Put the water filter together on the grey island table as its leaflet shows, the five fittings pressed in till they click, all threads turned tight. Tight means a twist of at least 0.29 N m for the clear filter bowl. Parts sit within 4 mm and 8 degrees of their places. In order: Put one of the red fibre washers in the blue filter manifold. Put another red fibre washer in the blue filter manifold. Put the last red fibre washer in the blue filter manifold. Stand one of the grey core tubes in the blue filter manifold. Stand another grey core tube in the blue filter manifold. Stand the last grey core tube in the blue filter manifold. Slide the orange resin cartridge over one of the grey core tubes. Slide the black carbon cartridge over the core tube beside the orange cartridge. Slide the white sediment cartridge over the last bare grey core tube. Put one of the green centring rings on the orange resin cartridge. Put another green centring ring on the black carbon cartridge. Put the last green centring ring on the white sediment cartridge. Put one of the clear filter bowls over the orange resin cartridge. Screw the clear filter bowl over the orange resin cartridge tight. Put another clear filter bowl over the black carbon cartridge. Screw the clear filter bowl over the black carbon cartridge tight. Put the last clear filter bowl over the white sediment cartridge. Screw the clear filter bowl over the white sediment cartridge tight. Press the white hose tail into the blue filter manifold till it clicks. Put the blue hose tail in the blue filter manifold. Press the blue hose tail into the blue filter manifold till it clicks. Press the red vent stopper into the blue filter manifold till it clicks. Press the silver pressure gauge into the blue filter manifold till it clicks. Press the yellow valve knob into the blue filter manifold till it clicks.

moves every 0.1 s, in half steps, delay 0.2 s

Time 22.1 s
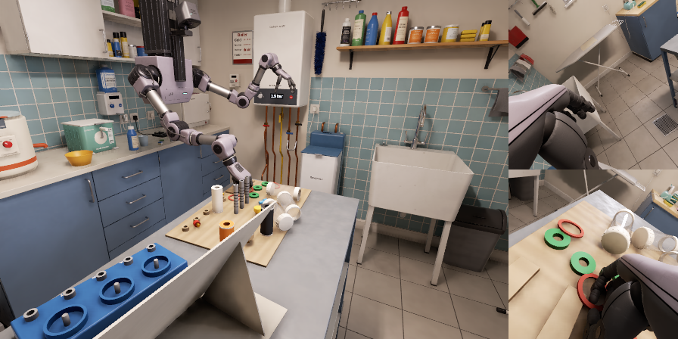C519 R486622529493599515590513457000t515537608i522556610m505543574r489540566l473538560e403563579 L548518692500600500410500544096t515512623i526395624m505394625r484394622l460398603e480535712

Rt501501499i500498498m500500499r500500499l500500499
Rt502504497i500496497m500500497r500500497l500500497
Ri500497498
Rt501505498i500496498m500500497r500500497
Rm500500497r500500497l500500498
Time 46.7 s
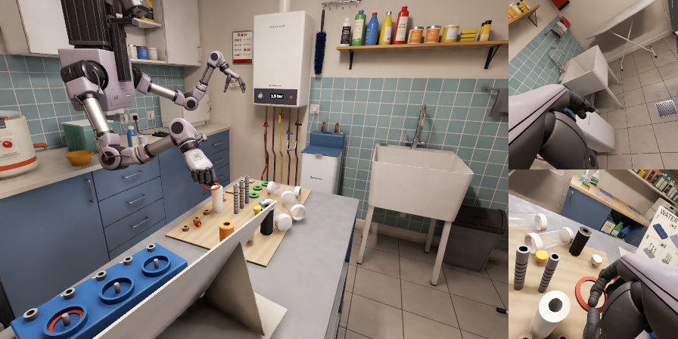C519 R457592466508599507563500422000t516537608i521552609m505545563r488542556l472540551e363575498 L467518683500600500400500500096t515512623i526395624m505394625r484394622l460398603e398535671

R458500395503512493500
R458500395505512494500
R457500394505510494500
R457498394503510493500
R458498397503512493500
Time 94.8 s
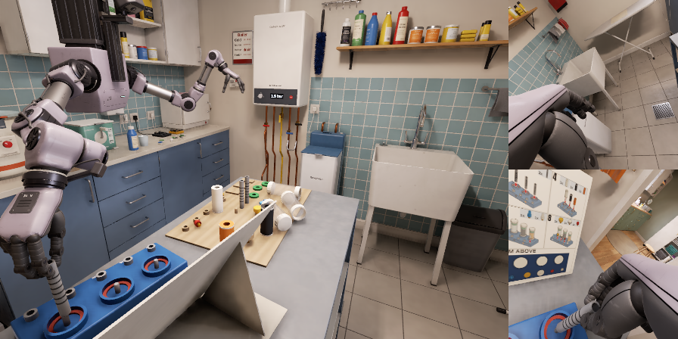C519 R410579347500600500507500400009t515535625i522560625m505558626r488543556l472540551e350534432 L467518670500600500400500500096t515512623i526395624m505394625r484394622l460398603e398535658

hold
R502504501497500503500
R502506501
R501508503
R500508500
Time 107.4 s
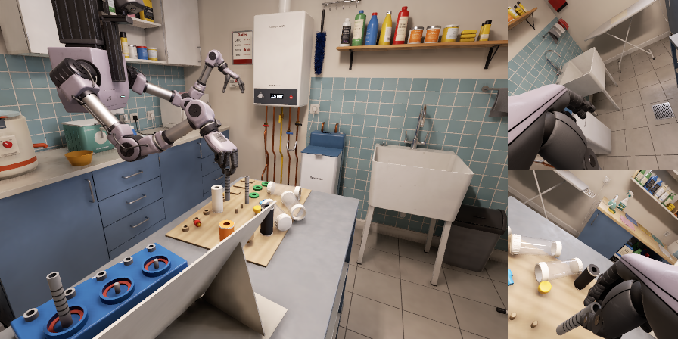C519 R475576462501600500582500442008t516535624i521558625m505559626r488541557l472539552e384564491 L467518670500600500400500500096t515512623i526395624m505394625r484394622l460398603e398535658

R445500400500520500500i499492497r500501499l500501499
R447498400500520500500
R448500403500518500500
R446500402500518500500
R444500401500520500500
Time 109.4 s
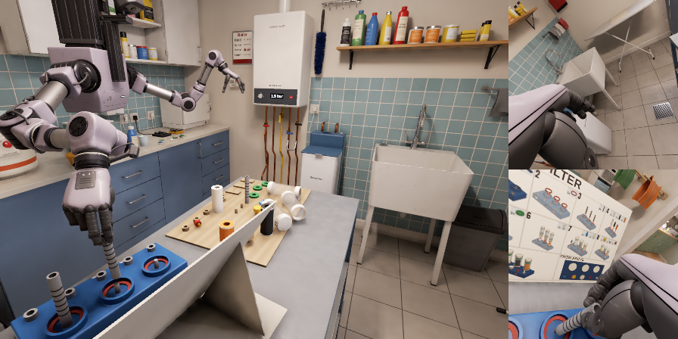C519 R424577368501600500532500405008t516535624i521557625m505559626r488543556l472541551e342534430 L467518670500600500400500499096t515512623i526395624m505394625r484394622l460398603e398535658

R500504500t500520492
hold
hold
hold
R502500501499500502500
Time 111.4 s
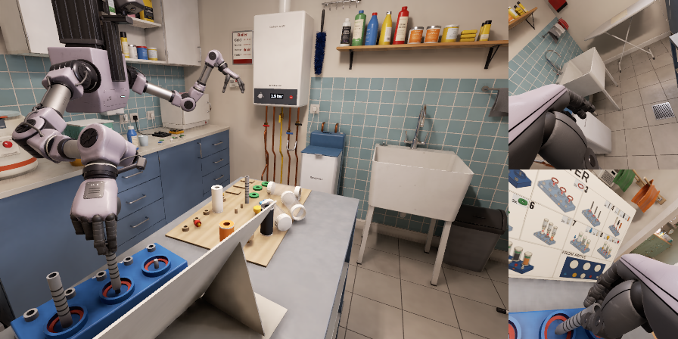C519 R425583368497600495532496405008t515535624i521557625m505559626r488543556l472541551e346542435 L467518670500600500400500500096t515512623i526395624m505394625r484394622l460398603e398535658

R500512500
R500512500
R500506500
R500504500
R500504500
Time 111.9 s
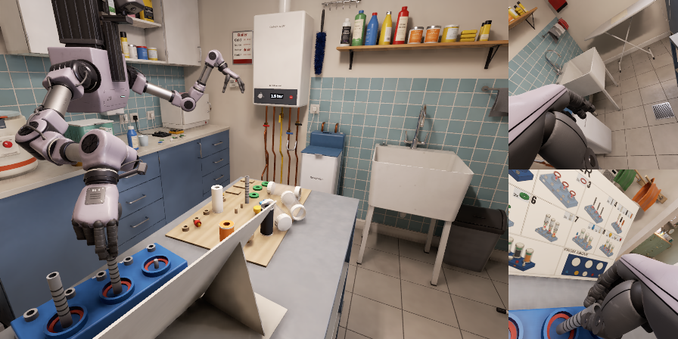C519 R425586368497600495532496405008t515535624i521557625m505559626r488543556l472541551e347543436 L467518670500600500400500499096t515512623i526395624m505394625r484394622l460398603e398535658

hold
hold
Rt500515495i500495498m500489494
Rt500505498i500498499m500496498
Rt500499500i500501500m500501500
hold
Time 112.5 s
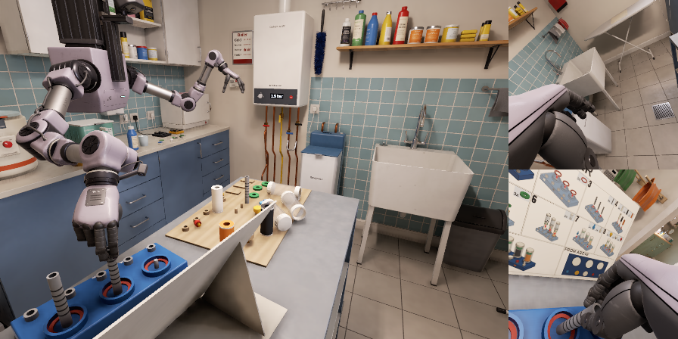C519 R425586368497600495532496405008t515535624i521557625m505559626r488543556l472541551e347544436 L467518670500600500400500500096t515512623i526395624m505394625r484394622l460398603e398535658

Ri500501500m500501500
Rt500499500i500501500
Rt500497500i500503500m500503500
Rt500494499i501507500m500506499r500499503l500499502
Rt500495500r500498506l501498505
R500498500t500498500i500504501m500503500r500498508l501497506
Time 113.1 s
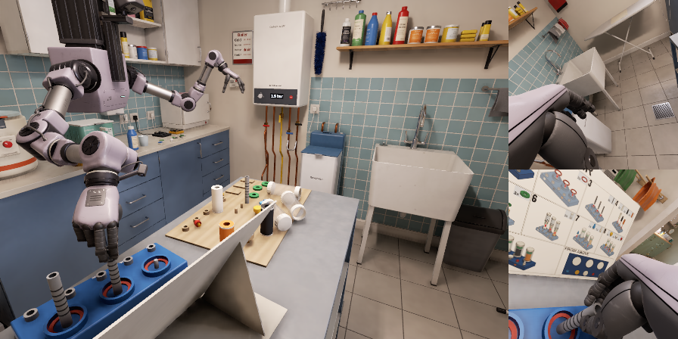C519 R425587368497600495532496405015t515531625i522560625m505562626r488543556l472541551e347544436 L467518670500600500400500499096t515512623i526395624m505394625r484394622l460398603e398535658

Rl501498506
Rm500499500r500500504
R500498500
R500492500r500500502l500500501
R500482500
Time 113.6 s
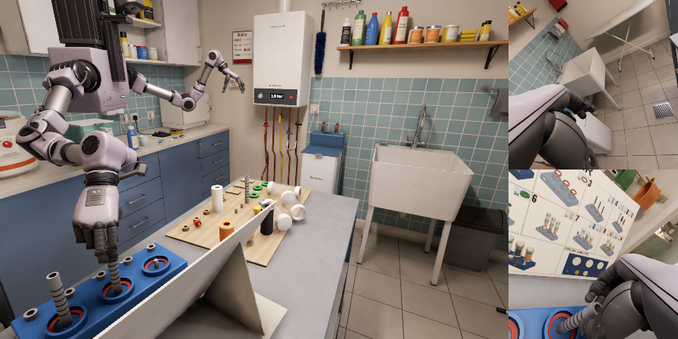C519 R425587368497600495532496405023t515528624i522565626m505566625r489540565l473537558e347544436 L467518670500600500400500500096t515512623i526395624m505394625r484394622l460398603e398535658

R500466500l500500501
R503456503t500499500i500501500m500501500
R508456515500498500500
R517468534503494499500
R529482557503490499500
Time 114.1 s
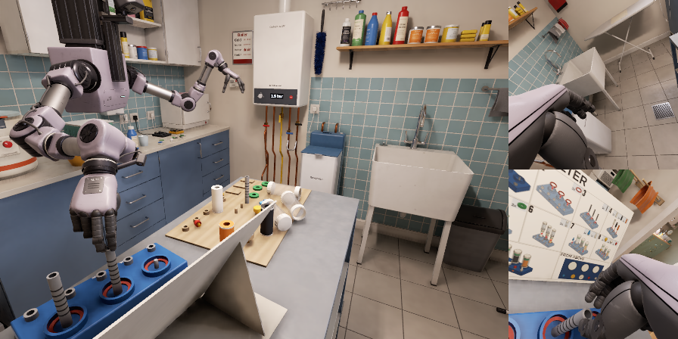C519 R425579368497600495532496405023t515528624i522566626m505566625r489540566l473537559e346540434 L467518670500600500400500500096t515512623i526395624m505394625r484394622l460398603e398535658

R540494576500486500500
R547500588500484500500
R549500593503484499500
R551500594503484499500
R549502593502484501500
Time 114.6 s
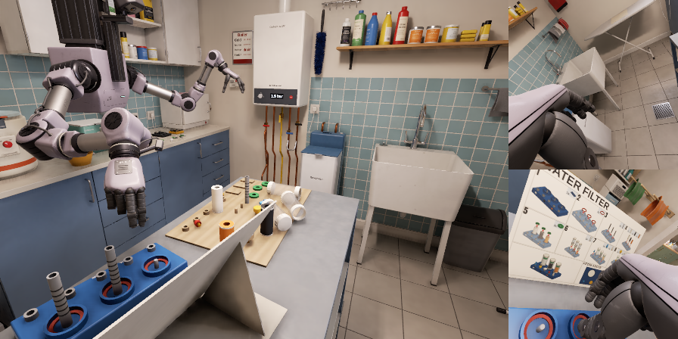C519 R435576386498600495543496410024t515527624i522566626m505567625r489540566l473537560e347544436 L467518670500600500400500499096t515512623i526395624m505394625r484394622l460398603e398535658

R549500593502482501500
R550500596503482499500
R551500594503484499500
R549500593502484501500
R550500596502484501500
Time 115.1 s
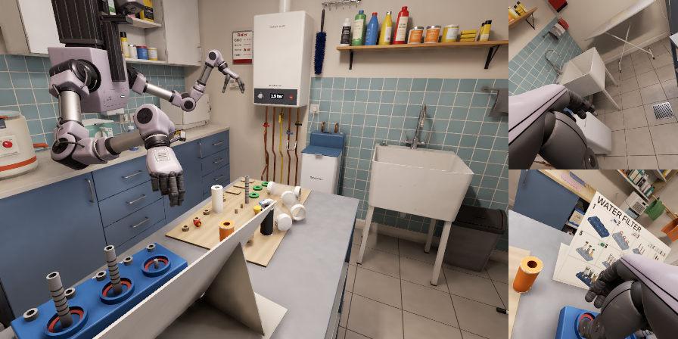C519 R448576411499600496556497417024t515527624i522566626m505567625r489540566l473537560e358556449 L467518670500600500400500499096t515512623i526395624m505394625r484394622l460398603e398535658

R549500593502484501500
R549500593501482498500
R550500596501482498500
R550502596502484501500
R551500594502484501500
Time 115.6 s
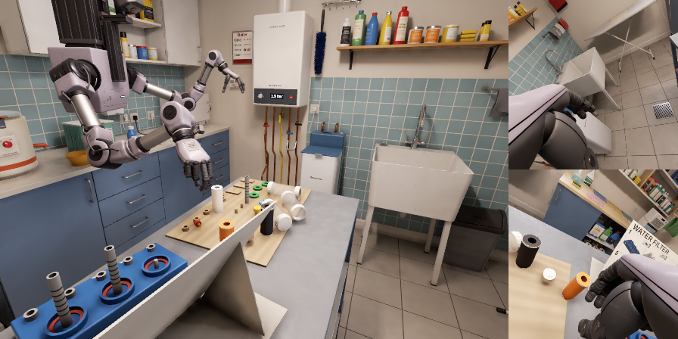C519 R461575436500600497568498427024t515527624i522566626m505567625r489540566l473537560e372564469 L467518670500600500400500499096t515512623i526395624m505394625r484394622l460398603e398535658

R549500593503484499500
R549500593503484499500
R549500593500484500500
R549500593500482500500
R549502593503482499500
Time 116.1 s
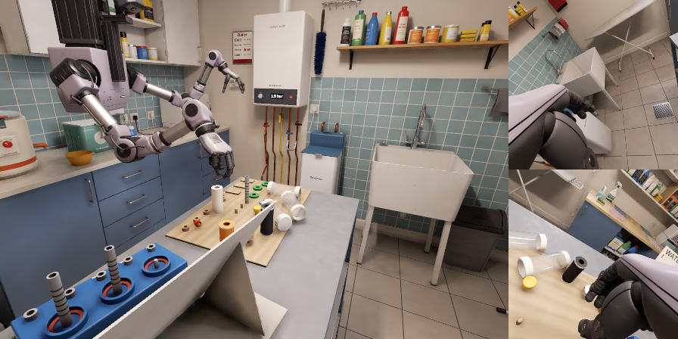C519 R475575461500600499578499437024t515527624i522566626m505567625r489540566l473537560e383564490 L467518670500600500400500499096t515512623i526395624m505394625r484394622l460398603e398535658

R549504593503484499500
R549512593502484501500
R547520588500484500500
R540530576501486498500
R527534556501490498500
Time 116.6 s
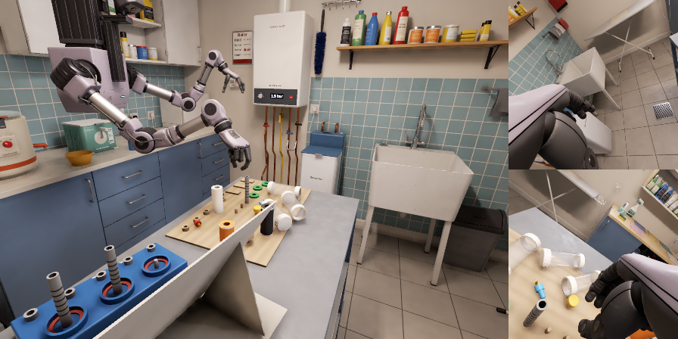C519 R488577485500600500587500450024t515527624i522566626m505567625r489540566l473537560e392559508 L467518670500600500400500499096t515512623i526395624m505394625r484394622l460398603e398535658

R516528532
R509518513
hold
hold
hold
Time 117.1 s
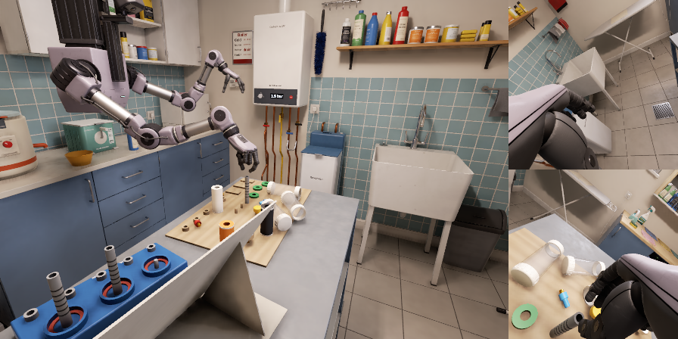C519 R493584496500600500589500455024t515527624i522566626m505567625r489540566l473537560e394557516 L467518670500600500400500500096t515512623i526395624m505394625r484394622l460398603e398535658

R497508501502498501500
R497518501
R498530499
R500538500
R499538502
R497530501t500502500i500497500m500499500
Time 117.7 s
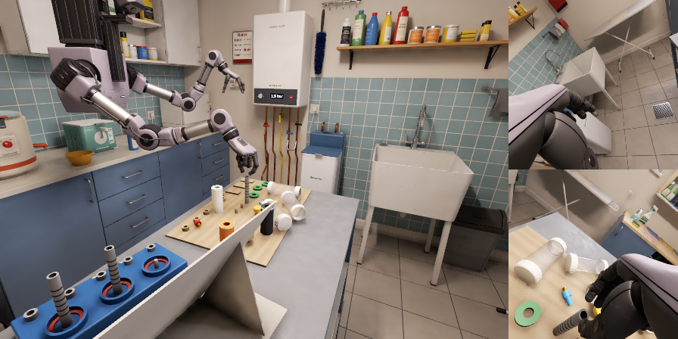C519 R493587496500600501590500456024t515527624i522566626m505567625r489540566l473537560e393558515 L467518670500600500400500500096t515512623i526395624m505394625r484394622l460398603e398535658

R500520500t500505500i499494500m500495500
R501512498t500505500i499494500
R500506500t500505500i499493500m500495500
Rt500504500i499493499m500495500
R500500500t500504500i499493499m500495500
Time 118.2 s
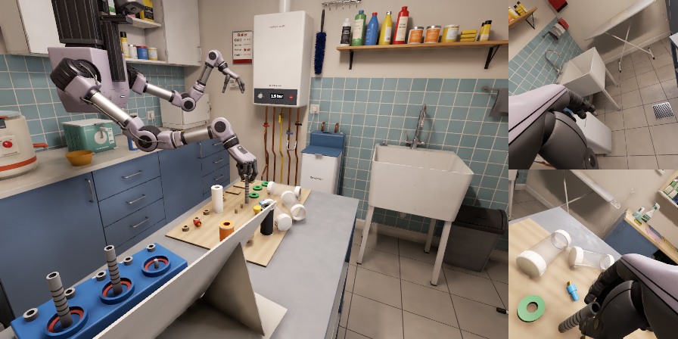C519 R493594496500600501590500456016t515531624i522561626m505563625r489540566l473537560e391559515 L467518670500600500400500499096t515512623i526395624m505394625r484394622l460398603e398535658

Rt500499500i500498499m500498500
Rt501509497i500496498m500498498r500500499l500500499
Rt502518494i499493497m500495497r500500497l500500498
R500498500t502524491i499489496m500492495l500500497
R500486500t502521492m500491496r500500497
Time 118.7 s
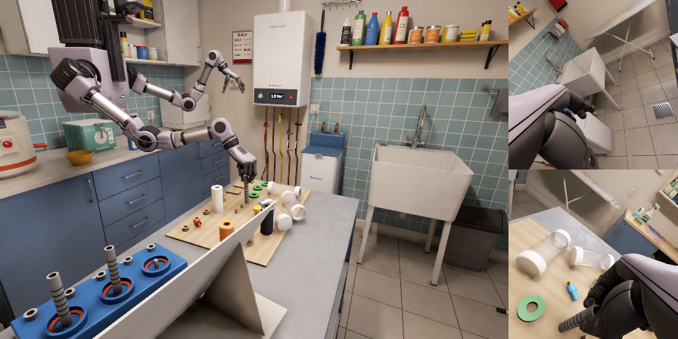C519 R493594496500600501590500456011t515532625i521557625m505559625r489540566l473537559e391559515 L467518670500600500400500500096t515512623i526395624m505394625r484394622l460398603e398535658

R500470500m500490496r500500497l500500498
R497446492l500500498
R491428481r500500497l500500498
R480428458
R469442435t502518493m500489494r500501497l500501498
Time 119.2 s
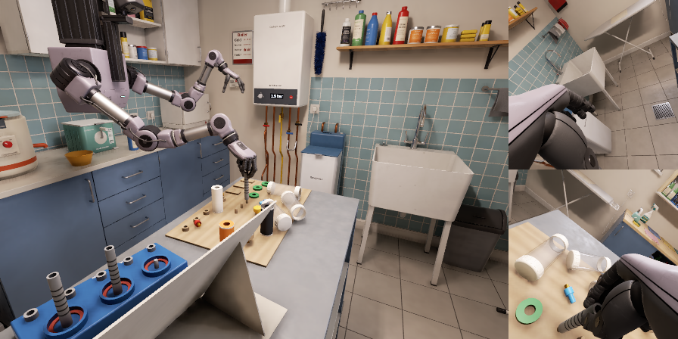C519 R493588496500600501590500456008t515535624i521556625m505560625r489540561l473537556e392559515 L467518670500600500400500500096t515512623i526395624m505394625r484394622l460398603e398535658

R458464414
R453486406
R450498399m500489495r500501498l500501498
R449500397
R450500398
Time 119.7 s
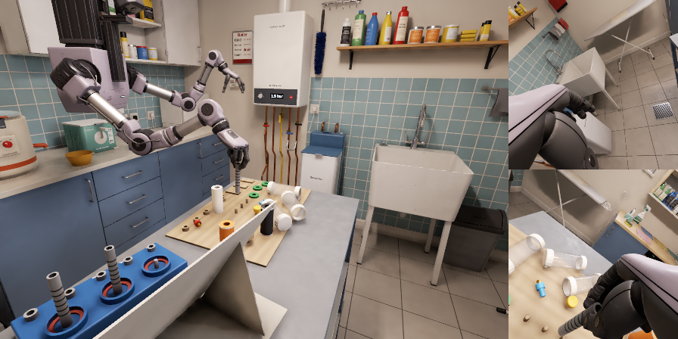C519 R484576478500600501590500456007t515536624i521555625m505560625r488541558l473538553e390561502 L467518670500600500400500500096t515512623i526395624m505394625r484394622l460398603e398535658

R450500398
R451500400r500501500l500501499
R451500400
R450500399
R449500397
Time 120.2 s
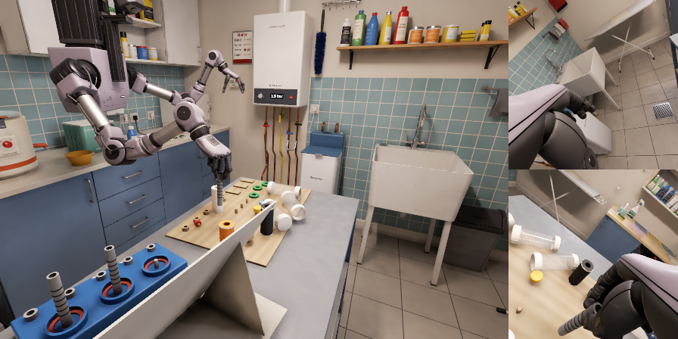C519 R471576451500600500590500456007t515536624i521555625m505560625r488542556l472539551e378564477 L467518670500600500400500500096t515512623i526395624m505394625r484394622l460398603e398535658

R450500399
R450498398
R449498397
R450500399
R450500399
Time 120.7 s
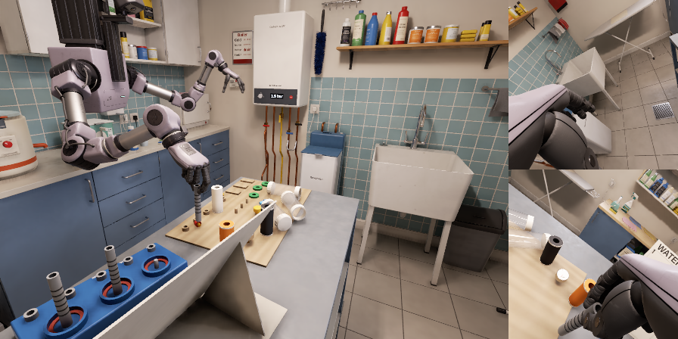C519 R457576425500600500590500456007t515536624i521555625m505560625r488543556l472540551e360557451 L467518670500600500400500500096t515512623i526395624m505394625r484394622l460398603e398535658

R451500400
R453500401
R457500412
R465502429
R475506453
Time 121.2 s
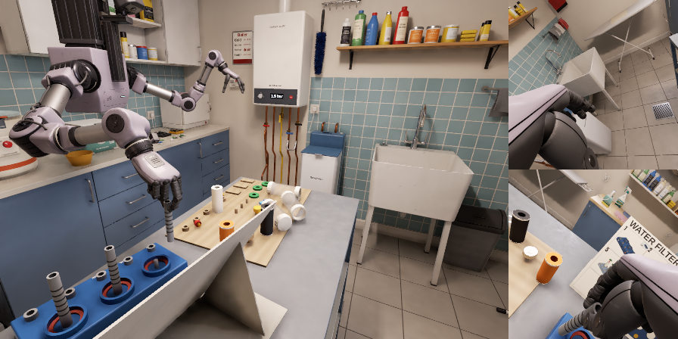C519 R444576399500600501590500456007t515536624i521555625m505560625r488543556l472540551e344539433 L467518670500600500400500500096t515512623i526395624m505394625r484394622l460398603e398535658

R487512476
R495512491
R501512498
R500508500
hold
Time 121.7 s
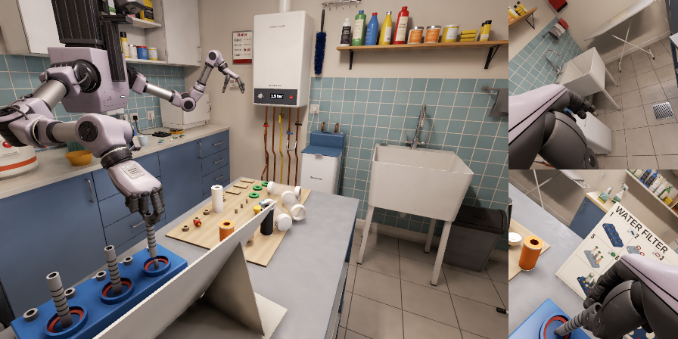C519 R439578388500600501590500456007t515536624i521555625m505560625r488543556l472540551e340532429 L467518670500600500400500499096t515512623i526395624m505394625r484394622l460398603e398535658

hold
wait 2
R501502503498500499500
R500504504496500498500
R500506504495500496500
R500504504495500496500
